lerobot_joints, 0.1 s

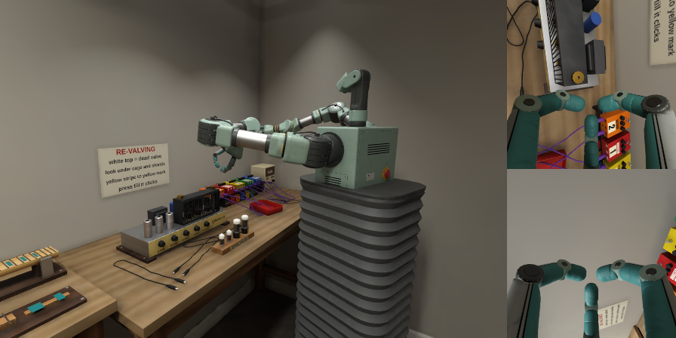R joints 119 22 -133 79 -11 -13 3, 775 -60 395, 83 52 -22, -48 44 -76, 16, tips 0 -16 133, 13 8 132, -14 8 132. L joints 103 47 -93 119 124 -141 -9, 511 315 262, 37 45 -82, 52 63 58, 19, tips 0 18 132, 16 -9 132, -15 -9 132. Torso joints 420. Base. Camera -562 928 482, 79 -59 -17, -60 -80 1
{"right_j1.pos": 119.0, "right_j2.pos": 21.9, "right_j3.pos": -132.8, "right_j4.pos": 78.5, "right_j5.pos": -11.4, "right_j6.pos": -13.0, "right_j7.pos": 3.3, "right_grip.pos": 11, "right_thumb_x.pos": 0.0, "right_thumb_y.pos": -16.0, "right_thumb_z.pos": 132.9, "right_index_x.pos": 13.5, "right_index_y.pos": 7.6, "right_index_z.pos": 132.3, "right_middle_x.pos": -14.4, "right_middle_y.pos": 8.0, "right_middle_z.pos": 132.3, "left_j1.pos": 102.9, "left_j2.pos": 47.2, "left_j3.pos": -92.8, "left_j4.pos": 119.2, "left_j5.pos": 124.1, "left_j6.pos": -140.9, "left_j7.pos": -8.9, "left_grip.pos": 14, "left_thumb_x.pos": 0.0, "left_thumb_y.pos": 17.7, "left_thumb_z.pos": 132.4, "left_index_x.pos": 15.6, "left_index_y.pos": -8.7, "left_index_z.pos": 132.4, "left_middle_x.pos": -15.0, "left_middle_y.pos": -8.8, "left_middle_z.pos": 132.2, "t1.pos": 420.4, "forward.pos": 0.0, "left.pos": 0.0, "turn_left.pos": 0.0}

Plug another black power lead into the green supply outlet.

{"right_j1.pos": 120.1, "right_j2.pos": 22.9, "right_j3.pos": -133.7, "right_j4.pos": 79.2, "right_j5.pos": 7.3, "right_j6.pos": -25.9, "right_j7.pos": 2.2, "right_grip.pos": 11, "right_thumb_x.pos": 0.0, "right_thumb_y.pos": -15.6, "right_thumb_z.pos": 132.9, "right_index_x.pos": 13.9, "right_index_y.pos": 8.2, "right_index_z.pos": 132.5, "right_middle_x.pos": -15.1, "right_middle_y.pos": 8.7, "right_middle_z.pos": 132.9, "left_j1.pos": 103.0, "left_j2.pos": 47.1, "left_j3.pos": -92.8, "left_j4.pos": 119.2, "left_j5.pos": 124.2, "left_j6.pos": -140.9, "left_j7.pos": -8.9, "left_grip.pos": 14, "left_thumb_x.pos": 0.0, "left_thumb_y.pos": 17.8, "left_thumb_z.pos": 132.4, "left_index_x.pos": 15.8, "left_index_y.pos": -8.9, "left_index_z.pos": 132.6, "left_middle_x.pos": -15.2, "left_middle_y.pos": -9.0, "left_middle_z.pos": 132.4, "t1.pos": 419.9, "forward.pos": 0.0, "left.pos": 0.0, "turn_left.pos": 0.0}
